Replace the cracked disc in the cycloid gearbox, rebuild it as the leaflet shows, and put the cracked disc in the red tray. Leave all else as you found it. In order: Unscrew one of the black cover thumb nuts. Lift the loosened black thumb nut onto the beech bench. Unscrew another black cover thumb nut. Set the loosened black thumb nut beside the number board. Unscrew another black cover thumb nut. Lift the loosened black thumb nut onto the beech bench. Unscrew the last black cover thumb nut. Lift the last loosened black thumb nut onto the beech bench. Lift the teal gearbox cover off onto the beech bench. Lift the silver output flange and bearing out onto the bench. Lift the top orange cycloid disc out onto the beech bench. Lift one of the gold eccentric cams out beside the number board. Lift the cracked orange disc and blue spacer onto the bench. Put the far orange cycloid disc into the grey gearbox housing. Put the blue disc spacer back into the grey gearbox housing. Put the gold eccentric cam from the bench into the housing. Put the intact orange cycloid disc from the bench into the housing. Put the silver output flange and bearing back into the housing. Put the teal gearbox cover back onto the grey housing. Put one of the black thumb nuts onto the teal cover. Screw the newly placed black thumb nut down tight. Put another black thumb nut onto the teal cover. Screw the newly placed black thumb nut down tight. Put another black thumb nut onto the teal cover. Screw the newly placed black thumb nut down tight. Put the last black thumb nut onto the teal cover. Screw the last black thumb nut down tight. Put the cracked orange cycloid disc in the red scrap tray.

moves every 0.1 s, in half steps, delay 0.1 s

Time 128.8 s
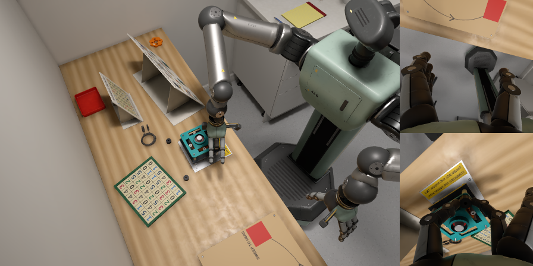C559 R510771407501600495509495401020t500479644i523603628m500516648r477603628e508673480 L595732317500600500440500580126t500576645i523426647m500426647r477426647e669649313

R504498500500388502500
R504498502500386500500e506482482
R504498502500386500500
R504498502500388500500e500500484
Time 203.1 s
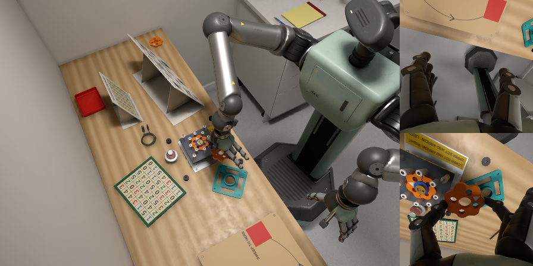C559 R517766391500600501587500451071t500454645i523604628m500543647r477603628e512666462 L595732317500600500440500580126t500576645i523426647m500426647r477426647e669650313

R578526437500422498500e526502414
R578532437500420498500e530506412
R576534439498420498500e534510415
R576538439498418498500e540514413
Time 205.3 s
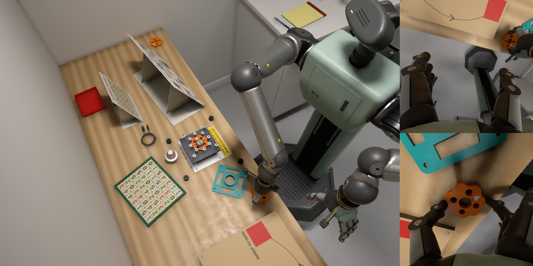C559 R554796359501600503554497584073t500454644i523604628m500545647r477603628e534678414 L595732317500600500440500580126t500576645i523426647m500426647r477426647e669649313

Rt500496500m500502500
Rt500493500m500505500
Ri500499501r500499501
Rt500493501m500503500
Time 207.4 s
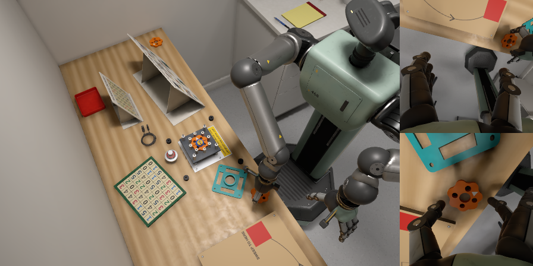C559 R554791359501600503554497584084t500448645i523603629m500549647r477603629e534675416 L595732317500600500440500580126t500576645i523426647m500426647r477426647e669649313

Rt500499500m500501500
Rt500493501m500507501
Rt500488502m500516501
Rt500480500m500521500
Rt500485500m500518499
hold
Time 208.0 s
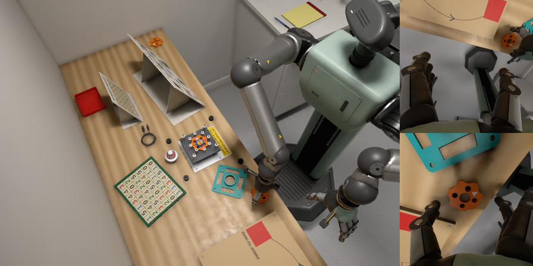C559 R554791359501600503554497584116t500434647i523603629m500567648r477603629e534675416 L595732317500600500440500580126t500576645i523426647m500426647r477426647e669649313

Rt500493498
Rt500495499
hold
R493490509500508500500t500505500m500496500
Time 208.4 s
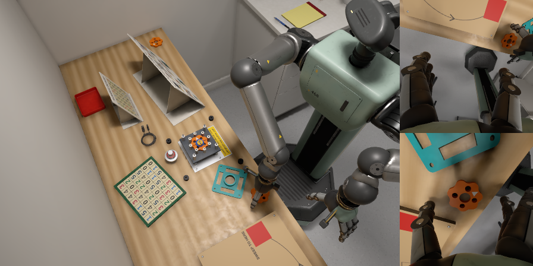C559 R554791359501600503554497584126t500425645i523603629m500574647r477603629e534675416 L595732317500600500440500580126t500576645i523426647m500426647r477426647e669649313

R480478520500526502500t500510500m500493500
R460466536500550502500t500511500m500490500e470482541
R441460553500572502500t500509499m500490499e456480562
R426458565502586502500t500508499m500490499
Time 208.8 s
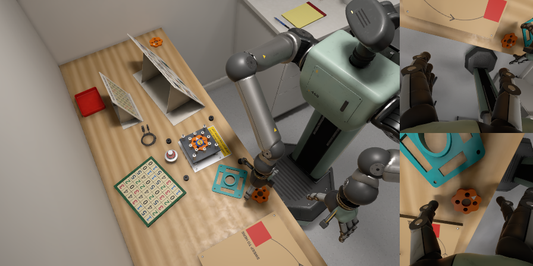C559 R548786364501600502575498567113t500435646i523603629m500565647r477603629e530672421 L595732317500600500440500580126t500576645i523426647m500426647r477426647e669650313

R421460571502588502500t500507499m500490499
R419464571500590502500t500506500m500489500
R421468569500590502500t500506500m500489500e460496585
R421470571502590502500t500507500m500488499e468494583
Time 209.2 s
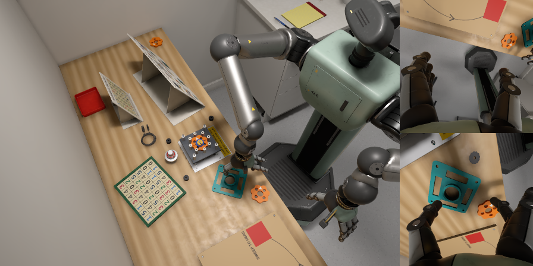C559 R531778379501600501600499506093t500442645i523603629m500553646r477603629e518670440 L595732317500600500440500580126t500576645i523426647m500426647r477426647e669650313

R419470573502590502500t500508500m500488494e472500584
R419474573502590502500t500508500m500488490e474508582
R419478573500590502500t500508499m500489486e480508581
R417482573500590502500t500508496m500490489e485508577
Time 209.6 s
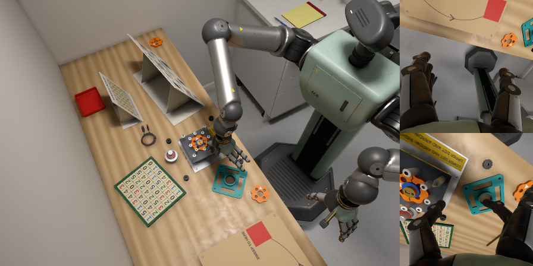C559 R514773394500600501581501442070t500450645i523603629m500537639r477603629e512670459 L595732317500600500440500580126t500576645i523426647m500426647r477426647e669650313

R417486573500590502500t500509493m500491494e487514571
R423496567500584502500t500509490m500497498e490518559
R436510556500572500500t500510487m500497499e492522543
R456520540500552500500t500510490m500497500
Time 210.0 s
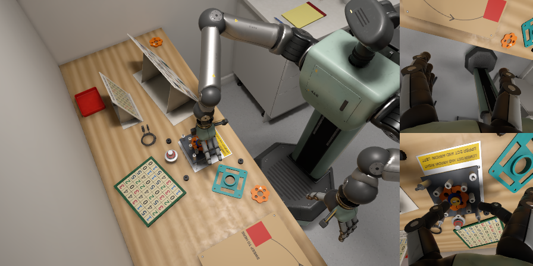C559 R497771409500600501530501405049t500461638i523603629m500528631r477603629e509672476 L595732317500600500440500580126t500576645i523426647m500426647r477426647e669650313

R478528522502532502500t500509493
R495526508502516502500t500505500m500499500
Rt500499504i500498501m500493498r500498502
Rt500495502i500499500m500500499r500501500
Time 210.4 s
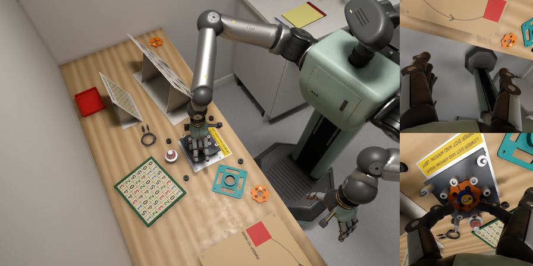C559 R492776413500600501508501400038t500470629i523603629m500526631r477603629e507677479 L595732317500600500440500580126t500576645i523426647m500426647r477426647e669650313

R502498500t500499499m500501500
Rt500502497i500502499m500503501
R502506500
R502516500
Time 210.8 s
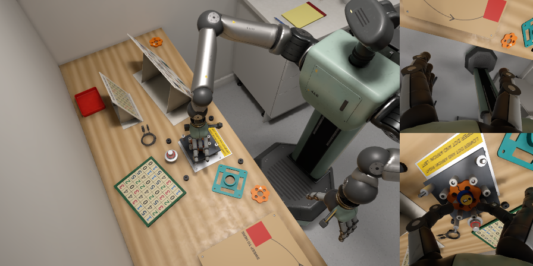C559 R492777413500600501508501400039t500469630i523603629m500525630r477602630e507677479 L595732317500600500440500580126t500576645i523426647m500426647r477426647e669650313

R502526500t500502500m500499500
R502528500t500503500m500501500
R502522500m500501500
Rm500501500
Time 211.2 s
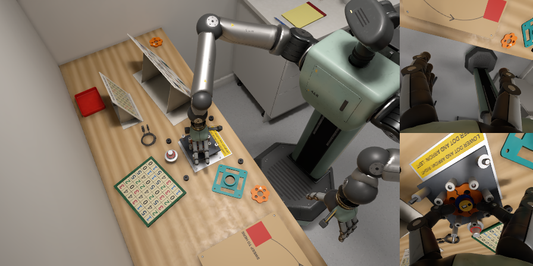C559 R492782413500600501509501400036t500471629i523603629m500525631r477602630e506680478 L595732317500600500440500580126t500576645i523426647m500426647r477426647e669650313

Rr500499501
hold
hold
Rr500499501
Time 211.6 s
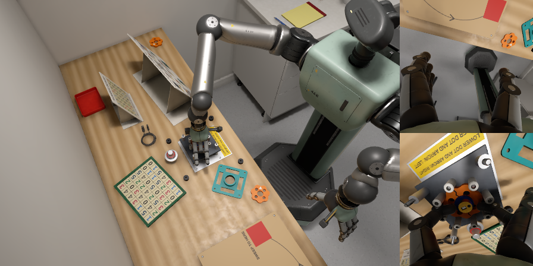C559 R492783412499600501509501400036t500472629i523603629m500526631r477601630e506680478 L595732317500600500440500580126t500576645i523426647m500426647r477426647e669650313

hold
R504500502
Rr500501498
hold
Rr500502497
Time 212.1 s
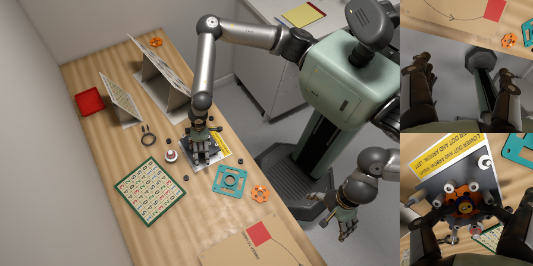C559 R492783412500600501509501400036t500473629i523603629m500526631r477601631e506680478 L595732317500600500440500580126t500576645i523426647m500426647r477426647e669650313

hold
Rr500503496
Rt500502500m500498500r500503497
Rt500505500m500495500
Rr500502498
Rm500495500
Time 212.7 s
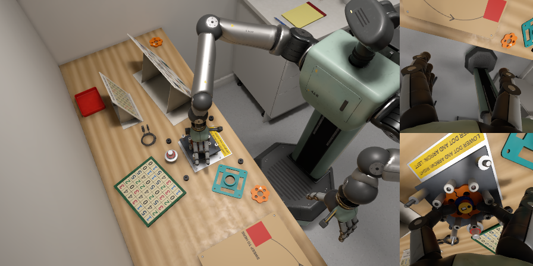C559 R492783412499600501509501400033t500474629i523603629m500524631r477600631e506680478 L595732317500600500440500580126t500576645i523426647m500426647r477426647e669650313

Rt500503500m500495500r500502498
Rm500495500
Rt500503500m500495500
Rt500504500m500499500
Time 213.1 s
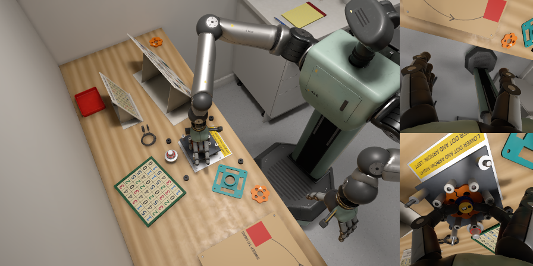C559 R492783412499600501509501400024t500477629i523603629m500519631r477600631e506680478 L595732317500600500440500580126t500576645i523426647m500426647r477426647e669650313

Rt500500499i500499501m500498499
Rt500502498i500497503m500495497r500500499
Rt500503497i500494505m500491495r500496503
Ri500493506m500492496r500493505
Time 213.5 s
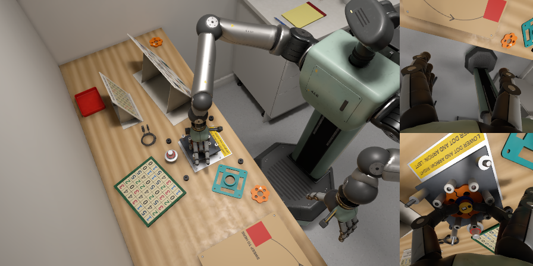C559 R492783412499600501509501400022t500478629i523602630m500518631r477600632e506680478 L595732317500600500440500580126t500576645i523426647m500426647r477426647e669650313

Rt500505498i500493505m500492497r500493505
Ri500494505r500494504
Ri500493505r500496503
Ri500493504
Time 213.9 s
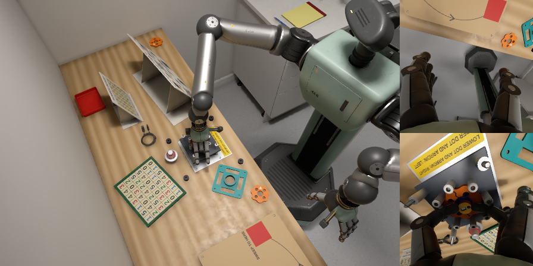C559 R492783412499600501510501400020t500478629i523594636m500516630r477592638e506680478 L595732317500600500440500580126t500576645i523426647m500426647r477426647e669650313

hold
Rt500506498i500495503r500498501
Ri500505497r500505496
hold
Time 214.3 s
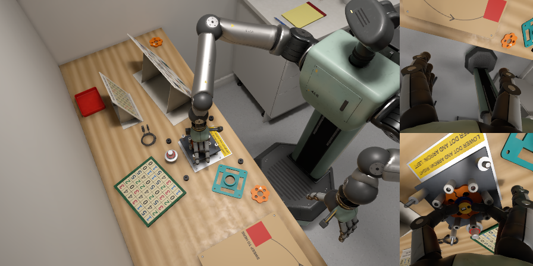C559 R492783412499600501510501401020t500478629i523587641m500516630r477591638e506680478 L595732317500600500440500580126t500576645i523426647m500426647r477426647e669650313

hold
Ri500505496r500505496
Rt500505498i500505496
Ri500505496r500505496
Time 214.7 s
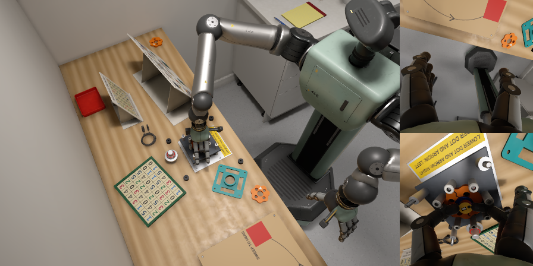C559 R492783412499600501510501400020t500478629i523592637m500516630r477594636e506680478 L595732317500600500440500580126t500576645i523426647m500426647r477426647e669650313

Ri500505496r500505496
hold
Ri500505496r500504497
Ri500505496
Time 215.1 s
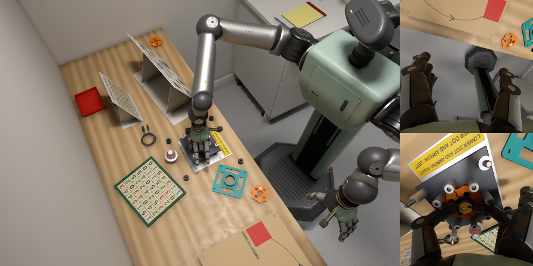C559 R492783412499600501509501400020t500479629i523598633m500516630r477599633e506680478 L595732317500600500440500580126t500576645i523426647m500426647r477426647e669650313

hold
Ri500503497
Rr500500499
R500496502
R500486502r500499500
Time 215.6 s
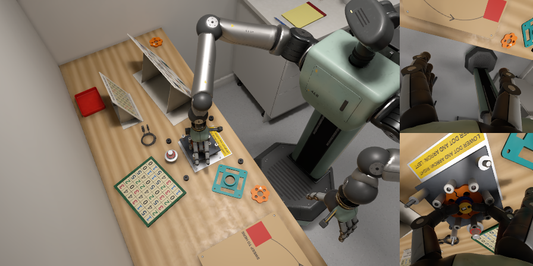C559 R492783412499600501509501400020t500479629i523603629m500516630r477599632e506680478 L595732317500600500440500580126t500576645i523426647m500426647r477426647e669650313

R502476502r500501499
R502472502r500505496
R500474500r500508493
R500482500r500505495
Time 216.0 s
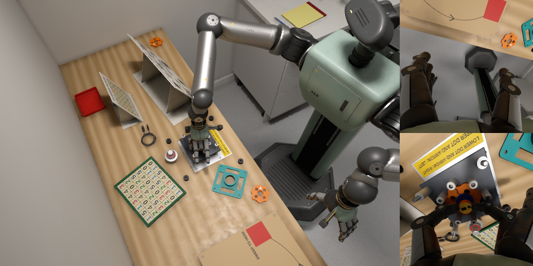C559 R492779413499600501509501400020t500478629i523604628m500516630r477596635e507679479 L595732317500600500440500580126t500576645i523426647m500426647r477426647e669650313

R502492500
hold
hold
R503484494498504500500
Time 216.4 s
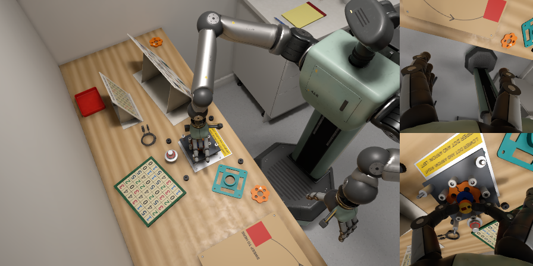C559 R492777412500600501509501400020t500478629i523604628m500516630r477598633e507678479 L595732317500600500440500580126t500576645i523426647m500426647r477426647e669650313

R508472483500506500500e504486482
R520472460500510500500e506482460
R532484439500512500500e504492440
R543498424500514500500e505498424
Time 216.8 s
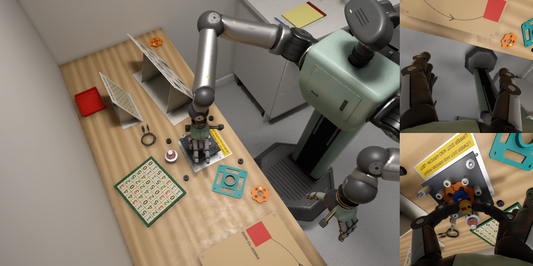C559 R494773408500600501504501400020t500478629i523604628m500516630r477597634e508675475 L595732317500600500440500580126t500576645i523426647m500426647r477426647e669650313

R546508414500516500500
R533518411500516500500
R513526409500516500500
R488534413500516500500
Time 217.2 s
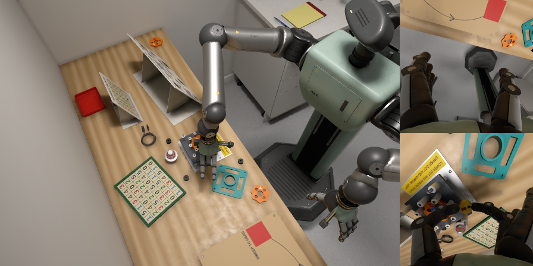C559 R502775390500600501493501400020t500478629i523604628m500516630r477597634e509676458 L595732317500600500440500580126t500576645i523426647m500426647r477426647e669650313

R468538417498516500500
R453544425498518500500
R450550433498518500500
R459556444498516502500
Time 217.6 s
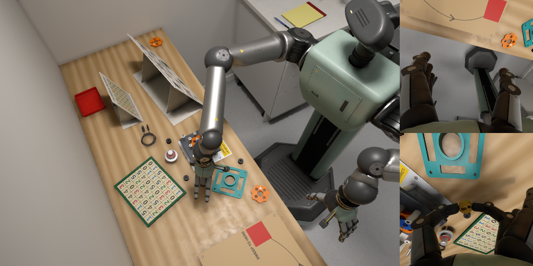C559 R496783371501600502480502402020t500478629i523604628m500516630r477597634e514685438 L595732317500600500440500580126t500576645i523426647m500426647r477426647e669650313

R470560455498512502500
R482552474500508502500
R493538491500506502500
R498530502
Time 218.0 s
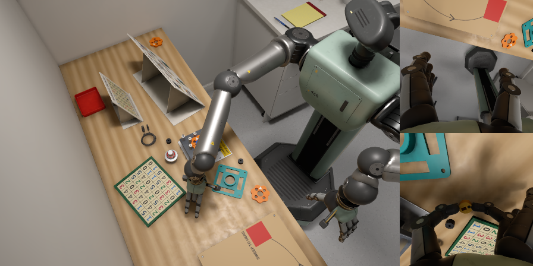C559 R489795360501600501471502404020t500478629i523604628m500516630r477597634e521698423 L595732317500600500440500580126t500576645i523426647m500426647r477426647e669650313

R499524506
R501514506
hold
Rr500505496
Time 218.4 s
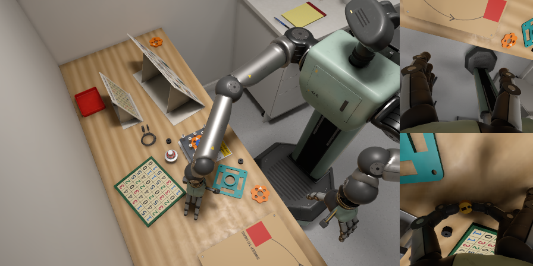C559 R489800360499600501469501405020t500478629i523604628m500516630r477598633e522701422 L595732317500600500440500580126t500576645i523426647m500426647r477426647e669650313

Rr500506494
Rt500504499m500494498r500504497
R502500504t500501499m500498499r500500499
Rt500499500m500501500r500498501
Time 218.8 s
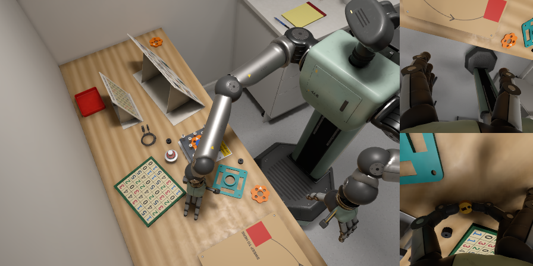C559 R489800360500600501469501405020t500479629i523604628m500516630r477601631e522701422 L595732317500600500440500580126t500576645i523426647m500426647r477426647e669650313

Rr500498502
Rt500499500m500501500
Rt500499500m500501500
Rt500496500m500503500
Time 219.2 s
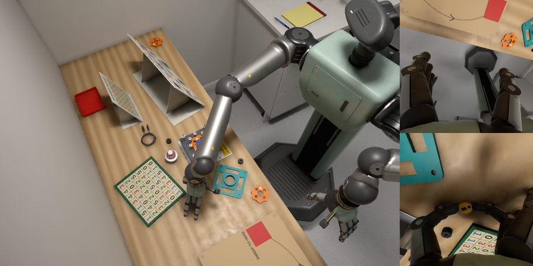C559 R489800360500600501469501405023t500477629i523604628m500518630r477601631e522701422 L595732317500600500440500580126t500576645i523426647m500426647r477426647e669650313

Rt500492500m500509500
Rt500492500i500499501m500510500r500501500
Rt500495500m500510500r500501499
Rt500499500m500507500
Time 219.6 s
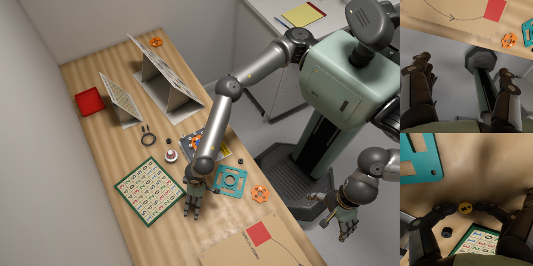C559 R489800360499600501469501405034t500472629i523604628m500524630r477601631e522701422 L595732317500600500440500580126t500576645i523426647m500426647r477426647e669650313

Rm500505501r500501499
Rr500502498
Rt500502501m500501501
R502496504
R502482504m500500501r500503497e505484494
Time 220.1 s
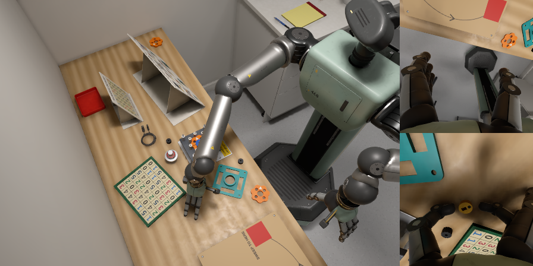C559 R489800360500600501469501405041t500471629i523603629m500529630r477601631e522701422 L595732317500600500440500580126t500576645i523426647m500426647r477426647e669650313

R502468502m500498501r500504496e500476496
R502460504m500496500r500503497
R502464504
R500476504
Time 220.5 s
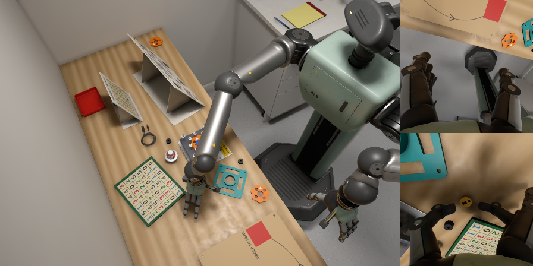C559 R489794360500600501469501405038t500472629i523603629m500528631r477601631e521697423 L595732317500600500440500580126t500576645i523426647m500426647r477426647e669650313

R502492504
hold
hold
hold
hold
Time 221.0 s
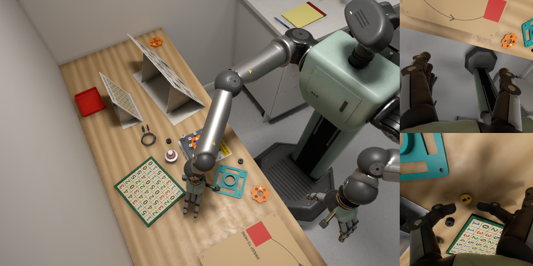C559 R489792360500600501469501405036t500472629i523603629m500526631r477601631e521695423 L595732317500600500440500580126t500576645i523426647m500426647r477426647e669650313

hold
R501498506
hold
R500498504
hold
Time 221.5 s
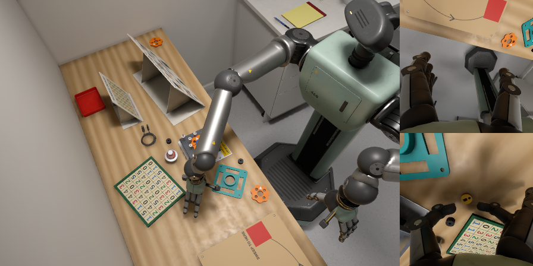C559 R489792361500600501469501405036t500472629i523603629m500526631r477601631e521695424 L595732317500600500440500580126t500576645i523426647m500426647r477426647e669650313

hold
Rt500498502m500502502
Rt500490510m500512510
Rt500473517m500529517
Rt500459514m500536514
Rt500465508m500531507
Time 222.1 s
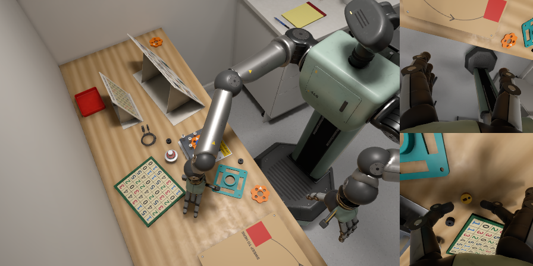C559 R489792361500600501469501405058t500463638i523603629m500539641r477601631e521695423 L595732317500600500440500580126t500576645i523426647m500426647r477426647e669650313

Rm500522500
Rt500487498
Rm500505499
hold
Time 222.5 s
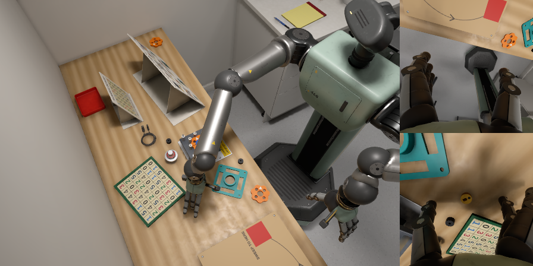C559 R489792361500600501469501405126t500428646i523603629m500573647r477601631e521695423 L595732317500600500440500580126t500576645i523426647m500426647r477426647e669650313

R501488510498484500500t500503500m500496500r500502498
R502472520498454500500t500507500m500493500
R503458532500428500500t500510500m500491500
R504456543500414500500t500510499m500490499
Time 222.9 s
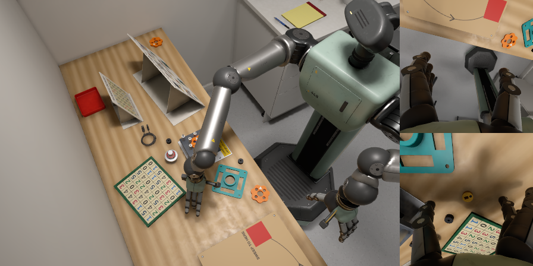C559 R489790362500600501484501401124t500428646i523603629m500570647r477600631e520692426 L595732317500600500440500580126t500576645i523426647m500426647r477426647e669650313

R504456547500410500500t500509499m500490499e484454541
R503458551500410498500t500507499m500489499e482466544
R503460553500408498500t500506500m500489500e486464543
R503464553500406498500t500506500m500494500e488468547
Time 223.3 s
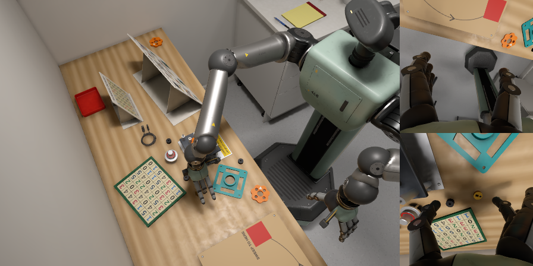C559 R489781371499600501548501412101t500439645i523603629m500557646r477600631e516681436 L595732317500600500440500580126t500576645i523426647m500426647r477426647e669650313

R505464553500408500500t500507500m500495501e490470545
R505464555500406500500m500499500e494466546
R503466555502408498500t500502500i500498502m500489500r500502499e494474546
R503468557502408498500t500498500i500500501m500499500r500502498
